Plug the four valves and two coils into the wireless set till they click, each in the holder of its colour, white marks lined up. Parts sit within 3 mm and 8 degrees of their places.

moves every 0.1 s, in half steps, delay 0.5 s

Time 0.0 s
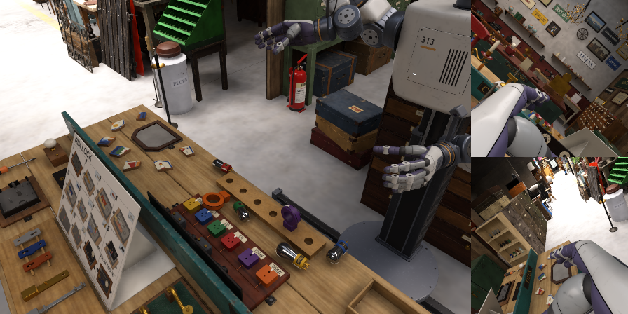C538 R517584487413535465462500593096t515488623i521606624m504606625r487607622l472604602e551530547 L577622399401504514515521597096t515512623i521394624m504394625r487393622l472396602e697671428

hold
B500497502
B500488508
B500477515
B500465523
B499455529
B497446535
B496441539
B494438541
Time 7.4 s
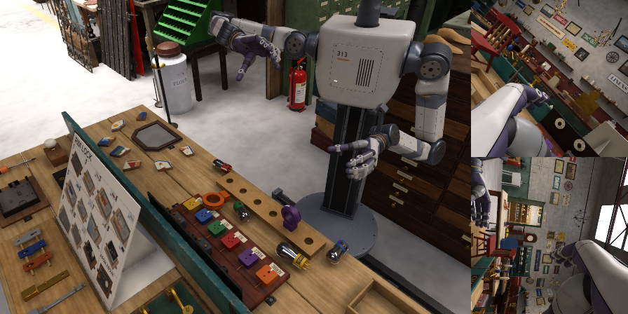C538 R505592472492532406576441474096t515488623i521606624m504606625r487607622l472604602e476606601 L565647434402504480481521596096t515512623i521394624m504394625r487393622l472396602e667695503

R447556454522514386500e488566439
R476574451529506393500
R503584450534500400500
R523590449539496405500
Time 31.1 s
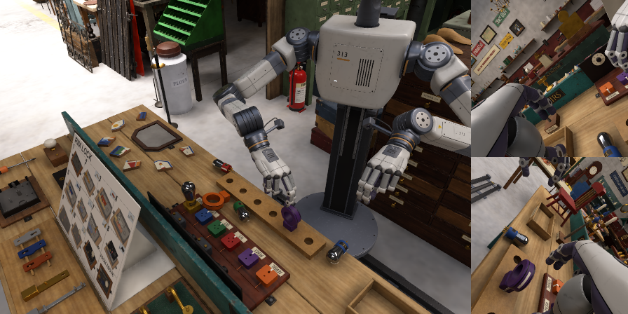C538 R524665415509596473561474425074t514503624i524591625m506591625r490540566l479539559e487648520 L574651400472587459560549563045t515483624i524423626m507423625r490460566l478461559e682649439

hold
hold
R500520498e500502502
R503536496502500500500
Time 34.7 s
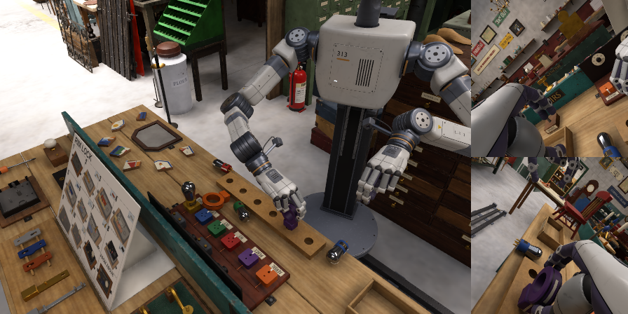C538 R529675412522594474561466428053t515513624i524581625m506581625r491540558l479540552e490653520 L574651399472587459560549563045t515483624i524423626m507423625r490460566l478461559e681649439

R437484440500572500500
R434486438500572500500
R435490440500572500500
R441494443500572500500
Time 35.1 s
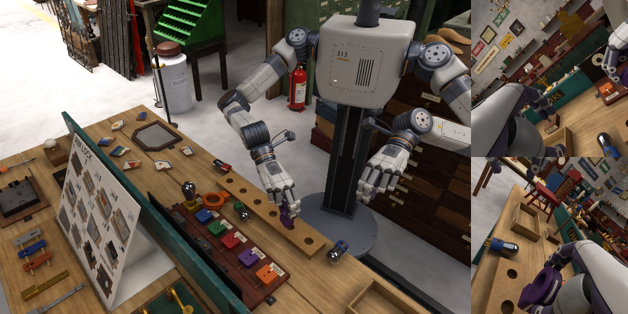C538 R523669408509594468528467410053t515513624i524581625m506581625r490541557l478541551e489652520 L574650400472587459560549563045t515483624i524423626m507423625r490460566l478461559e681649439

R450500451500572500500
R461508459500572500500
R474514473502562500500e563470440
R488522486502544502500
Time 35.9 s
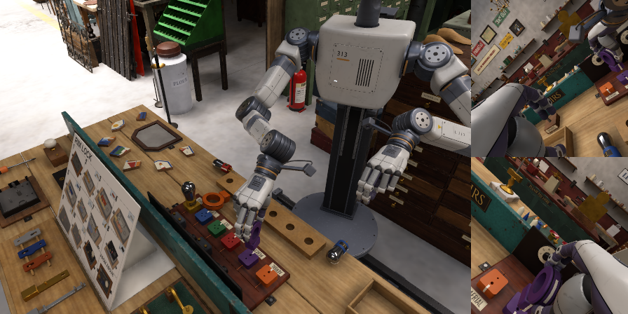C538 R500666386480594473440467428053t515513624i524581625m506581625r490543556l478542551e511647496 L574651399472587459560549563045t515483624i524423626m507423625r490460566l478461559e681649438

hold
R500506502504500501500
R498514502504502501500
R498514502
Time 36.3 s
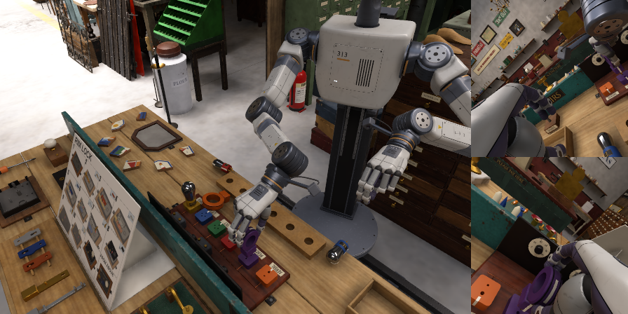C538 R499669386475594477429466438053t515513624i524581625m506581625r490543556l478542551e515646494 L574651400472587459560549563045t515483624i524423626m507423625r490460566l478461559e681649439

R500512500
R500508500
hold
R502502500
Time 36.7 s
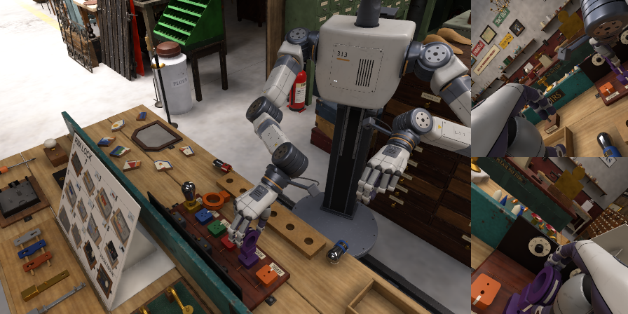C538 R498671386475594479429467438053t515513624i524581625m506581625r490543556l478542551e515645493 L574651400472587459560549563045t515483624i524423626m507423625r490460566l478461559e681649439

hold
R500502500
hold
hold
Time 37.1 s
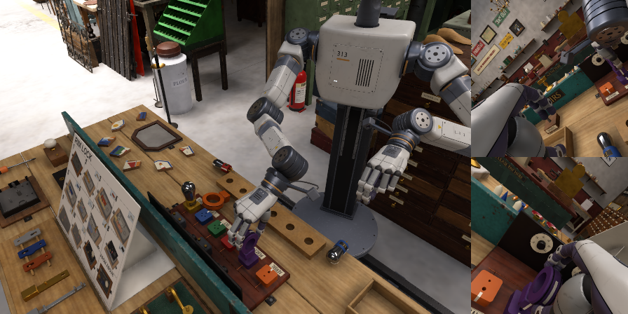C538 R498673386475594479428467438053t515513624i524581625m506581625r490543556l478542551e516646493 L574651400472587459560549563045t515483624i524423626m507423625r490460566l478461559e681649439

R498502500
R498504500
R500506500
hold
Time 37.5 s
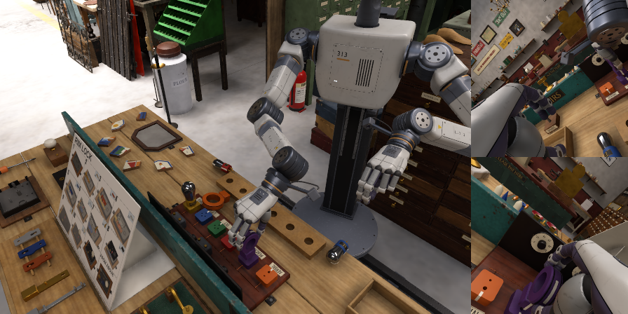C538 R499673386475594479428467438053t515513624i524581625m506581625r490543556l478542551e516646493 L574651400472587459560549563045t515483624i524423626m507423625r490460566l478461559e681649439

hold
hold
R500510500502500500500t501519497i500490499m500490498l500499501
R498518500502498498500t502534492i499483498m499484496r500499501
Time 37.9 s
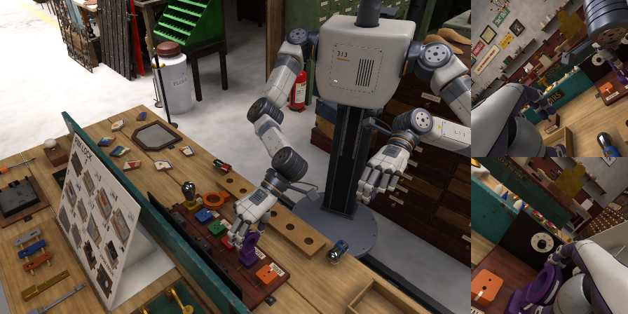C538 R498674386475594479428467438053t515513624i524581625m506581625r490543556l478542551e516647494 L574651400472587459560549563045t515483624i524423626m507423625r490460566l478461559e681649439

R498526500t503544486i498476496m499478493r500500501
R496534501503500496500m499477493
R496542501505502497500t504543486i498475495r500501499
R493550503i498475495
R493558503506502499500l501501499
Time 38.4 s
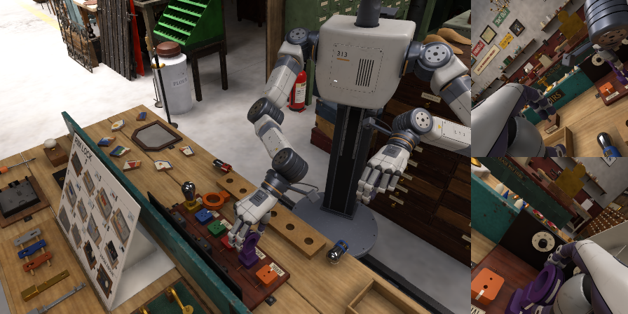C538 R499674386475595479429467438052t515514624i524581625m506581625r490543556l478541551e516647493 L574650400472587459560550563045t515483624i524423626m507423625r490460566l478461559e681649439

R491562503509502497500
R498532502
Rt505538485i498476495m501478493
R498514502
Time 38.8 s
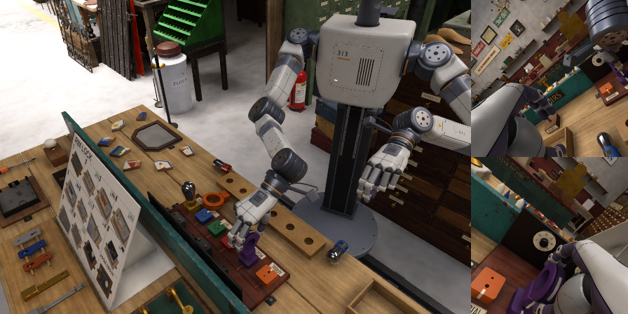C538 R499675386475595479429468438051t515517624i523584625m506584625r490543556l478541551e517647493 L575650400471586459560550563045t515483624i524423626m507423625r490460566l478461559e681649439

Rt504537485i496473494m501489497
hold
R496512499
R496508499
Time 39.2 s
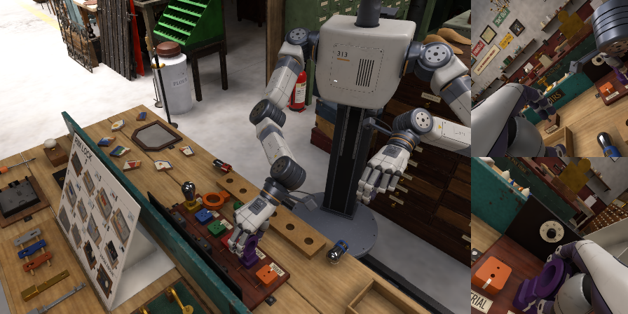C538 R498681386476595482428470437034t515525623i525578625m504570622r490543556l478542551e518648494 L575650400471587459560550563045t515483624i524423626m507423625r490460566l478461559e681649439

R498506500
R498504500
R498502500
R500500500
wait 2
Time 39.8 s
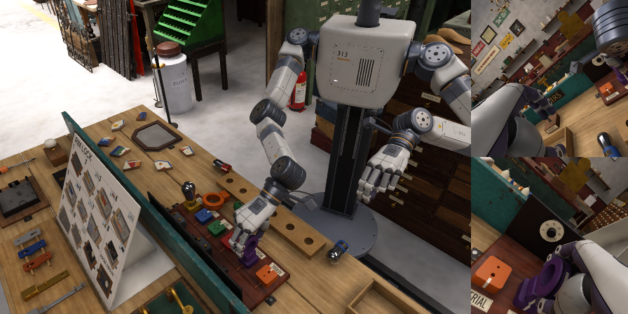C538 R498681386476596483428471438034t515525623i525578625m504569623r490543556l478542551e518648493 L575650400472587459560550563045t515483624i524423626m507423625r490460566l478461559e681649439

Rt501520495i498486498m501495499
Rt501500500i500499500m500499500
Rt500498500i500502500m500502500
Rt500497500i500504500m500504500
R500500498t499488500i499510500m500512501r500499502l500499501
Rt499479501i498517500m501522502r500498505l501497503
R502494498t500484501i499511500m502523501r500499504l500499504
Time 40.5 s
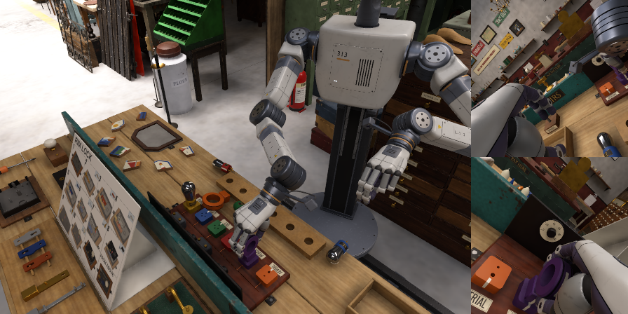C538 R498681386476596483428471438035t515524623i525579625m504569623r490543556l478542551e518648493 L574650400472587459560549563045t515483624i524423626m507423625r490460566l478461559e681649438

R502488498498500502500i499501500m502511500r500498506l500499503
R502484498496500501500t500499500i500495500m501500500r500499505l500499505
R500486500496498501500r500499505
R500488500496498501500r500500502l501500504
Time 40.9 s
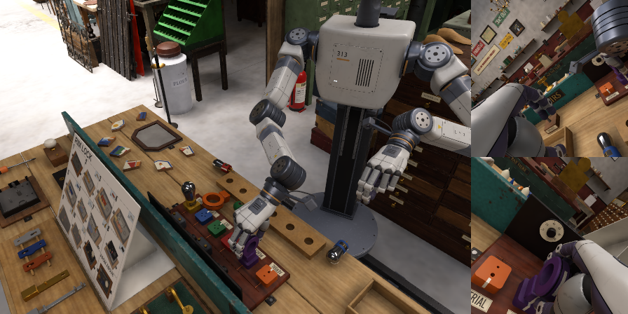C538 R498681386476596483428471437052t515515623i525587625m504578624r490543557l478541551e518648493 L574650400472587459560549563045t515483624i524423626m507423625r490460566l478461559e681649439

R500488498m500498500r500500501
R502486498496500501500l500500501
R502486498
R502492500498500502500
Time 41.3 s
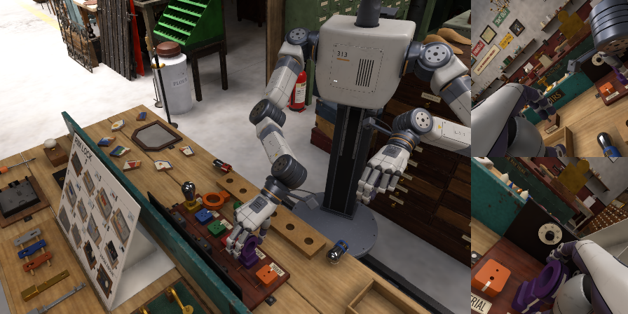C538 R498679386476595481428469438074t515503624i524591625m506592625r490541564l478539557e517648494 L574651400472587459560549563045t515483624i524423626m507423625r490460566l478461559e681649439

hold
hold
hold
R500500500500498500500t500506500i500494500m500495500
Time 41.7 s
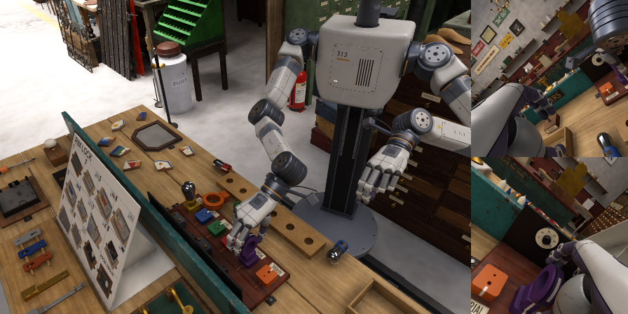C538 R499676386475594478429467438072t515503624i524591625m506590625r490540566l479539560e516648494 L574651399472587459560549563045t515483624i524423626m507423625r490460566l478461559e681649439

R500500500500496500500
Rt500506500i500494500m500495500
Rt500505500i500494500m500495500
R500500498t500505500i500494500m500495500
Rt500504500i500494500m500495500
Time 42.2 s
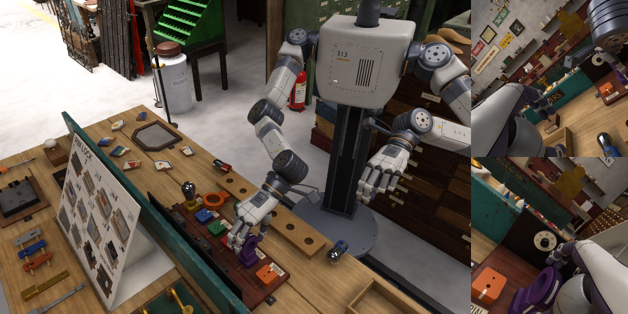C538 R499675386474594478429466438069t515505624i524589625m506589625r490540566l478539560e516648494 L574651399472587459560549563045t515483624i524423626m507423625r490460566l478461559e681649439

Rt500501500i500499500m501500500
Rt501507500i499498500m500499500l500500499
Rt501513499i499496500m500496499r500500497l501500497
Rt501516499i499493500m500494499
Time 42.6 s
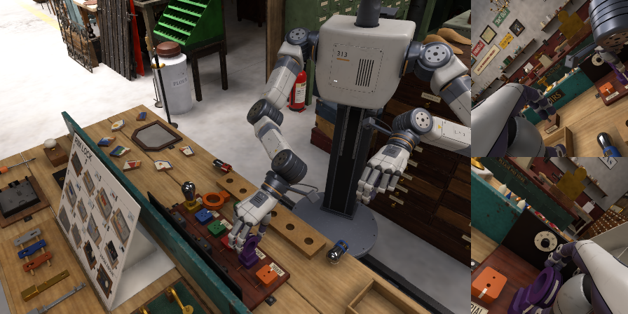C538 R499675386475594477430466437057t515511624i524582625m506583625r490540566l478539560e516648495 L574651400472587459560549563045t515483624i524423626m507423625r490460566l478461559e681649439

Rt501514499m500493499r500500497l501501497
Rt501515498i500491499m500492499r500500497l501501498
Rl500500498
Rr500500497l500500498
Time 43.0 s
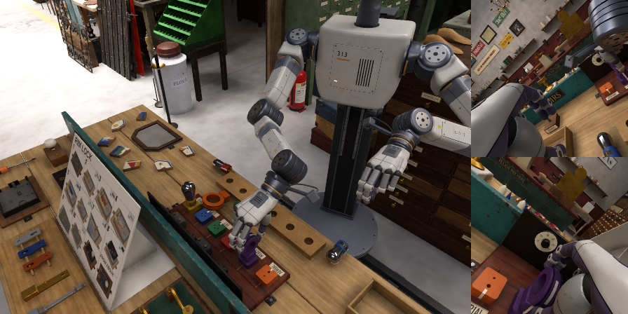C538 R499675385475594477430466437055t515512624i524581625m506582625r490540566l478539559e516648494 L574651400472587459560549563045t515483624i524423626m507423625r490460566l478461559e681649439

Rl500500498
Rt502527495i499487498m499488497r499501498l500501498
R500498502498502500500t504541488i498479496m499481495
R498502502t504546485i498477495m499479493r500501498l500501499
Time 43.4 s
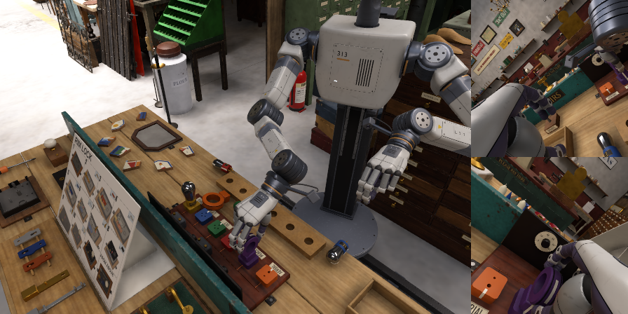C538 R499675385475594477430466437053t515512624i524580625m507581625r491540561l479540555e516648494 L574651400472587459560549563045t515483624i524423626m507423625r490460566l478461559e681649439

R498510502500502498500t504546485i498475495m499477494r500501498l500501499
R498518502l500501499
R498526502r500501499l500501499
R495534503
R493542503504502499500
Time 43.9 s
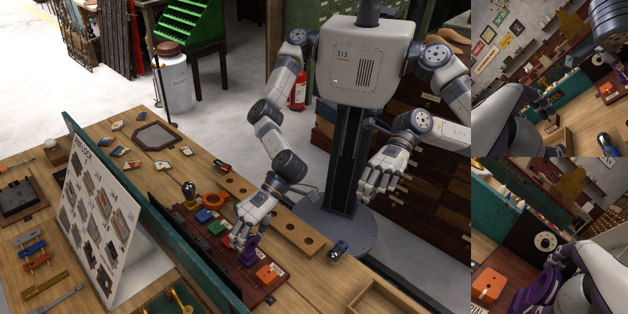C538 R499675386475594477430466438052t515513624i524580625m506580625r490541558l479541552e516649495 L574651400472587459560549563045t515483624i524423626m507423625r490460566l478461559e681649439

R493546503e500504502
R494546501507502497500e500502502
Re502506502
hold
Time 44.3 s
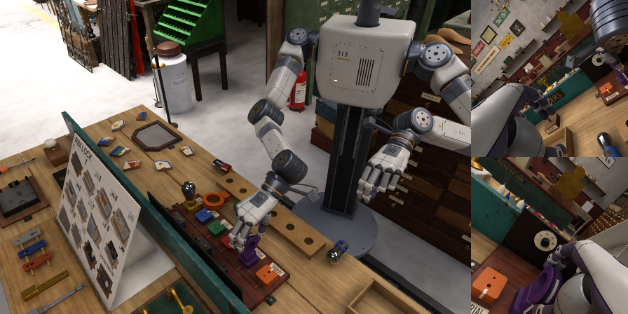C538 R499676386475594476429465438051t515515624i524581625m506581625r490542557l478542551e516649495 L575650400471587459560550563045t515483624i524423626m507423625r490460566l478461559e681649439

hold
R491548503t505547483i497472494m500474492r499501499
R491552503t506549481i497471494m500472492
R491554503t506549480i497470493m499472491
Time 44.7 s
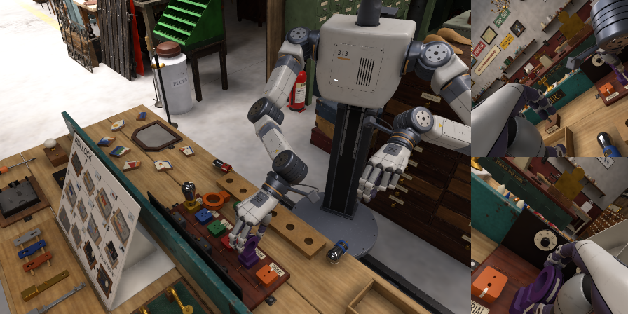C538 R499676386475594476429465439051t514516624i524582625m506582625r490542556l478542551e516648495 L575650400471586459560550563045t515483624i524423626m507423625r490460566l478461559e681649439

R491556503
R490556500509502497500
hold
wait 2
R492540501505502497500
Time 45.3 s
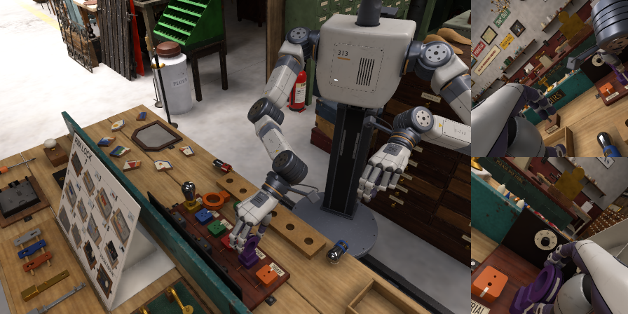C538 R499676386475594476429465438051t514517624i524583625m507583625r489543556l478542551e516649495 L575650401471586459560550563045t515483624i524423626m507423625r490460566l478461559e681649439

R494528501
R496516499502500498500
R498504500
R498498500500500500500
R500492500
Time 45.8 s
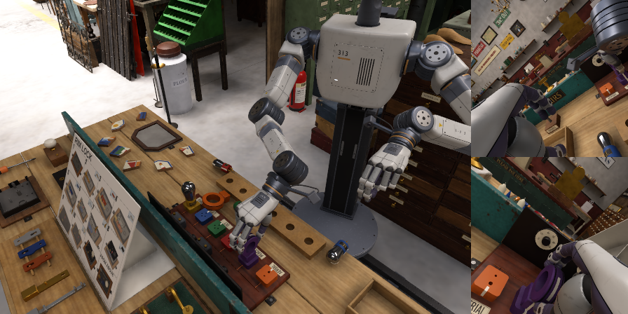C538 R499676386474594476429465438051t514517624i524583625m506583625r489543556l478542551e516648494 L575650401471586459560550563045t515483624i524423626m507423625r490460566l478461559e681649439

hold
hold
hold
R502492500t502527494i499485498m500486497
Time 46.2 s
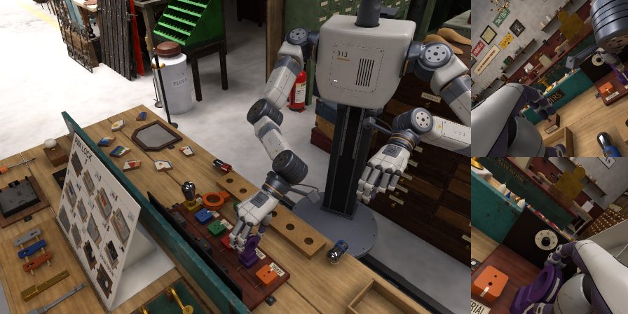C538 R499676386475594477429466438051t514516624i524582625m506582625r489543556l478542551e515649495 L574651400472587459560549563045t515483624i524423626m507423625r490460566l478461559e681649438

Rt500501500i500500501m500499500
R502490502t500498500i500502500m500502500
Rt500497500i500504500m500504500
R502494502t501488499i500510499m500510500r500499502l500499501
R500496502t501486499i500511500m500511500r501497503l501498505
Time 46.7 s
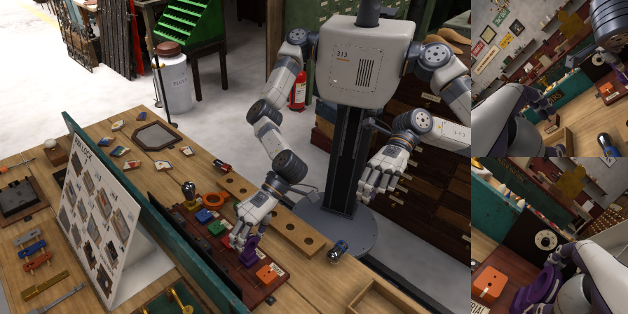C538 R499676386475594477429466438052t514515624i524582625m506582625r489543556l478542551e515649495 L574651399472587459560549563045t515483624i524423626m507423625r490460566l478461559e681649438

R502488500t501492500i499505500m500505500r500499505l500499503
R502478502t500500501i499499500m500498500r500499503l501499505
R504480503m500497500r500500502l501499504
Ri500498500r500500502
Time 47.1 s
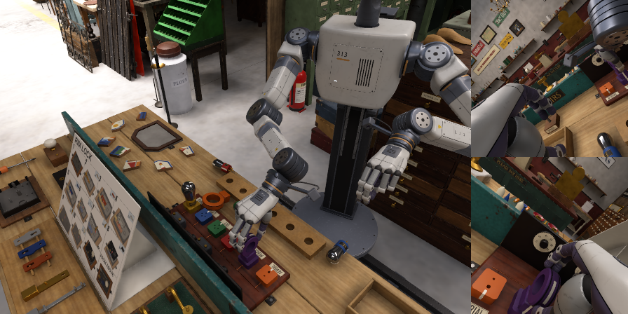C538 R499674386475594476429465438064t514509624i524587625m507587625r490543556l478542551e515648495 L574650400472587459560549563045t515483624i524423626m507423625r490460566l478461559e681649439

Rt500501500r500500502l500499502
Rt500501500r500500502
Rr500500502l500500501
Rr500500502
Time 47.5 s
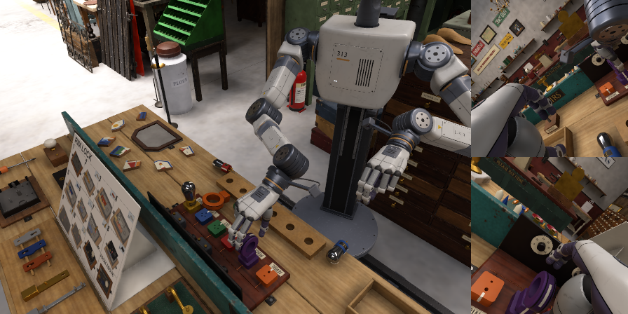C538 R500670386475594476429466438074t515502625i523591625m506591625r490541561l479540557e514647495 L574651400472587459560549563045t515483624i524423626m507423625r490460566l478461559e681649439

R500498502t500505500i500494500m500494500r500500502
R498488510503506494500t500511500i500488500m500488500
R496478524506510489500i500488500m500488500
R494476548507514485500t500510500i500495500m500495500
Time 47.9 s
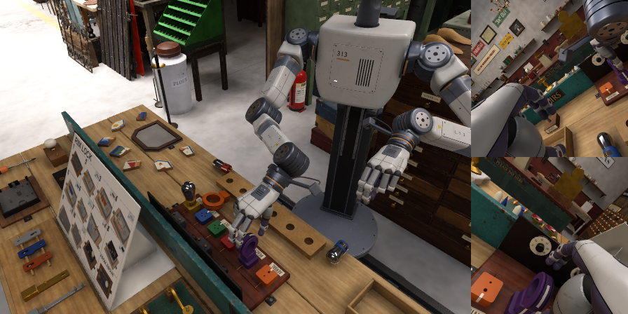C538 R500670386475594476429466438073t515503625i524590625m506591625r490541564l478539559e515647495 L574651399472587459560549563045t515483624i524423626m507423625r490460566l478461559e681649439

R489486573507516485500t500502500i500496500m500496500
R484500591507518483500t500503500m500497500
R481512596509516483500t500503499e459534550
R481524596509516483500t501520496i499490498m500491497r500500498l501500498e460534554
R484532593509516483500t500507499i500496499m500496499r500499500l501500500
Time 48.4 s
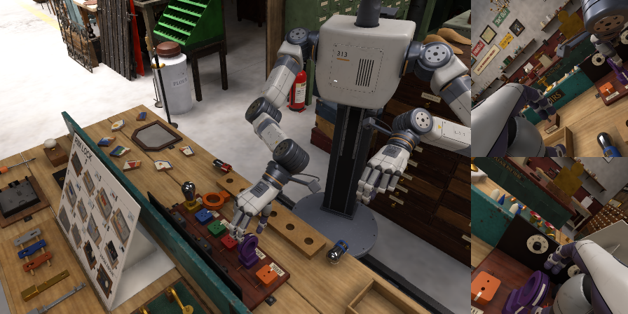C538 R500667390479596480425471441051t515513625i524578625m506579625r490541566l478539559e513647496 L574651399472587459560549563045t515483624i524423626m507423625r490460566l478461559e681649439

R486540581509516483500t500496501i500502501m500502501r500500501
R488544567509514483500i501506501l500500501
R490542545509512485500r500500501
R494536525506512489500i500501500m500501500
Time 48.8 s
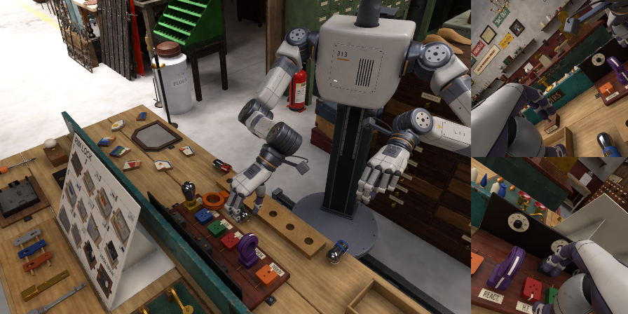C538 R496669410489599487415484450036t515522624i523573625m506574625r490541565l479539559e505654506 L574650400472587459560549563045t515483624i524423626m507423625r490460566l478461559e681649439

R498522510
hold
hold
hold
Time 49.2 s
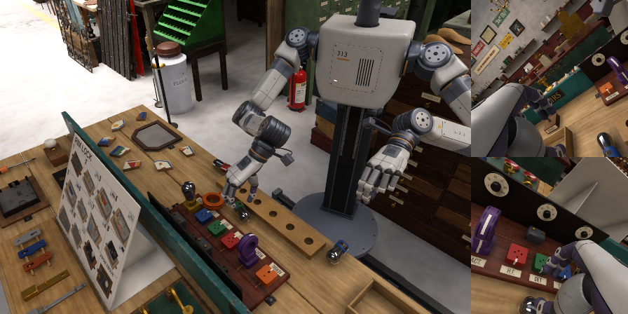C538 R494676424498600492410495457041t515519624i524575625m506575626r490540566l479539559e501661514 L574650400472587459560549563045t515483624i524423626m507423625r490460566l478461559e682649439

R500518500
R502536500
R502546500
R502540500
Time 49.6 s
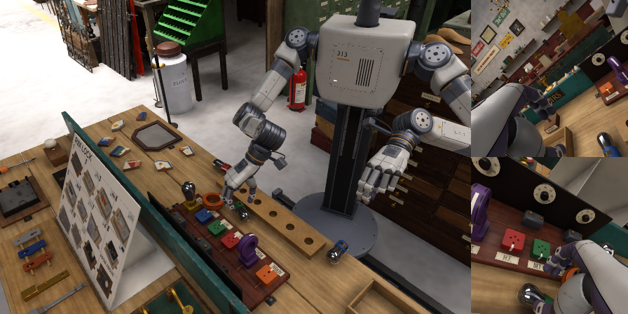C538 R494679426501600494408499461042t515518625i524576626m506576625r490540566l479539560e502662515 L574651399472587459560549563045t515483624i524423626m507423625r490460566l478461559e681649439

R502538500
R500534498
R500522498
R500508500500502498500
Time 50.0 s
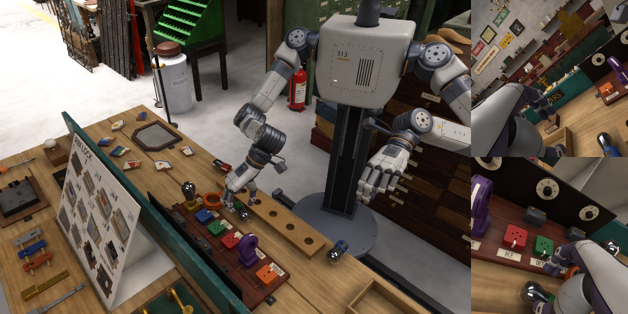C538 R494686426501600495408499461042t515518625i524576626m506576625r490540566l479539560e503664516 L574651400472587459560549563045t515483624i524423626m507423625r490460566l478461559e681649439

hold
R500500500500500500500
R500500500
Rt500506500i500495500m500495500
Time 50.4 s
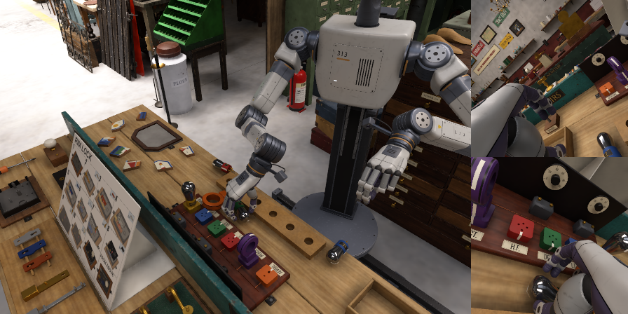C538 R494692426501600495408499461042t515518625i524576626m506576625r490540566l479539560e504667518 L574651400472587459560549563045t515483624i524423626m507423625r490460566l478461559e681649439

R500502500
R502502500t500506500i500494500m500495500
Rt500500499i500497500m500495500
Ri500499500m500495500
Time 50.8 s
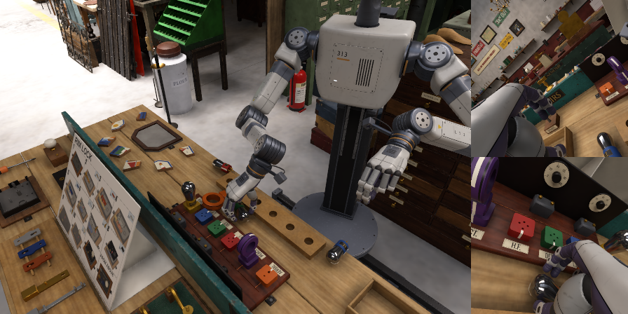C538 R494692426502600495408499461042t515518625i524576626m506576625r490540566l479539560e504667518 L574651400472587459560549563045t515483624i524423626m507423625r490460566l478461559e681649439

Rt500504499i500497499m500499499
Rt501512499i500495499m500498499r500500498l500500498
Rt501517497i499493498m500496498r500500497
Rm500494498r500500497l501500497
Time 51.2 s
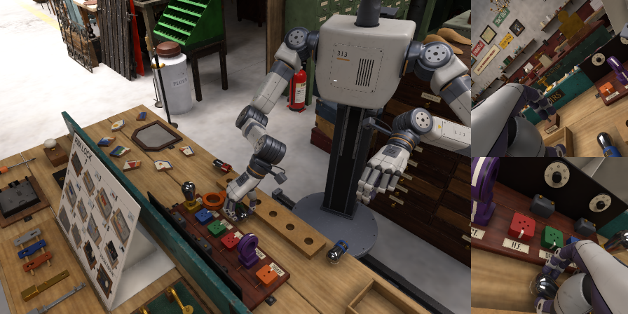C538 R495692426501600494408499461033t515522625i524571626m506570626r490540566l479539560e504667518 L574651400472587459560549563045t515483624i524423626m507423625r490460566l478461559e681649439

Rt501515496i499491498r500500497
Rm499493498r500500497l501501497
Rr500500497
Rt502515497r500500497l500500498
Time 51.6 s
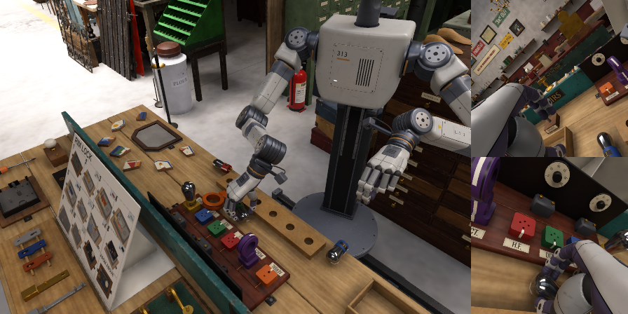C538 R495692426501600495408499461031t515524624i524570625m507569625r490540564l479539558e504667518 L574651400472587459560549563045t515483624i524423626m507423625r490460566l478461559e681649439

R500496500r500501497l500500498 L498498500500502502500t500502500i500498500m500498500
R500480500e491488494 L489496504497516504500
R498460502498498498500 L478492512495532507500
R495448507487490483500m500494498r499501498l500501498 L451490522492544509500
R489446514476480465500 L425492531492546511500
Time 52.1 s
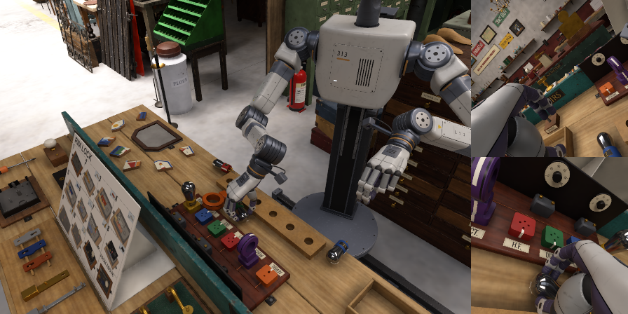C538 R495692426502600495408499461031t515524624i524570625m506569625r490540560l479540554e504667518 L574651400472587459560549563045t515483624i524423626m507423625r490460566l478461559e681649439

R479436525467474456500 L404494540492544511500e455500480
R474426534464472453500r500502499l500501499 L397496543492540509500
R473420538462470453500 L397496543492538509500
R475424538464470451500 L399498541494534509500
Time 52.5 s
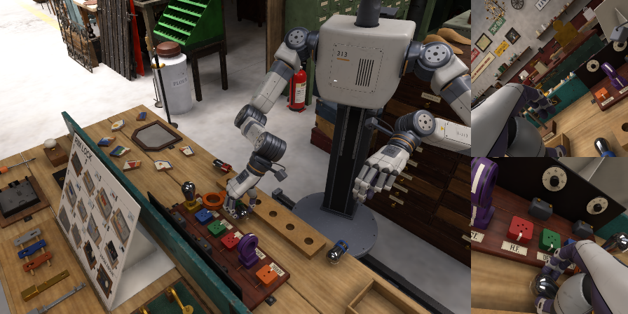C538 R495687426503600493408500460031t515524624i524570625m506569625r490541558l479540553e502665518 L571649401463585462567553553048t515485624i524422626m507421625r490460566l478461559e683648439

R478438535464472453500 L400500539494532509500
R479458529465474455500 L398500539495532507500
R485482518470478460500 L397502541495534507500
R490496508477482470500 L400502539495534507500
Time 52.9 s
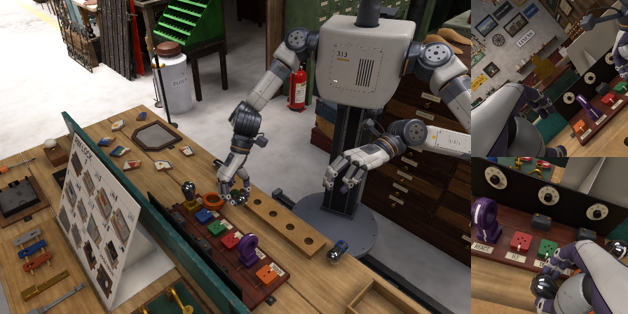C538 R492671431539588473422517440031t515524624i524570625m506569625r490543556l478542551e495667531 L548648410446579472576560525048t515485624i524422626m507421625r490460566l478461559e672648434

R497504504487490483500 L419504532495528507500
L439504524497522506500
L452504520497520504500
R502500498500500500500 L452502518497518504500
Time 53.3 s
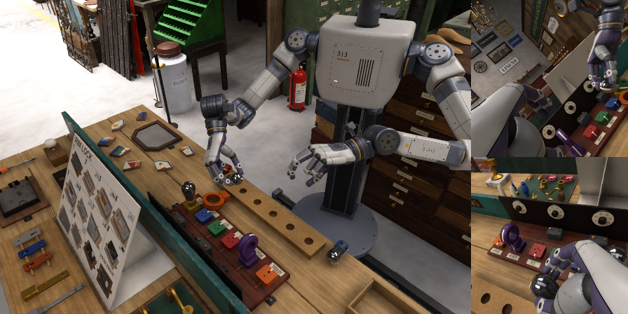C538 R488661437569564465440522423031t515524624i524570625m506569625r490543556l478542550e494670539 L527648419437575483576565505048t515485624i524422626m507421625r490460566l478461559e656645430

L452504516495518505500
R500500500 L452506518495522505500
L454506518497526506500
L458506517497528506500
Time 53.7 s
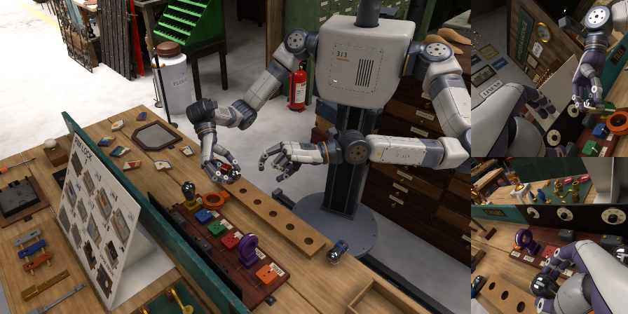C538 R488661437575556465446521419031t515524624i524570625m506569625r490543556l478542550e495672539 L514649425432573491573567491049t515485624i524422626m507421625r490460566l478461559e645635427

L465508514495530507500e437544538
L476508510495526507500e453522526
L489504504495514505500e476508512
Le493502503
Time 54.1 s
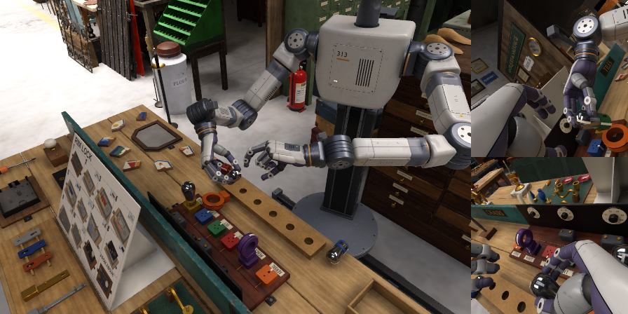C538 R488661437575556465446521419031t515524624i524570625m506569625r490543556l478542550e495672539 L503649429429570501568569477049t515485624i524422626m507421625r490460566l478461559e633642430

hold
L502500500500500500500
hold
L498502500
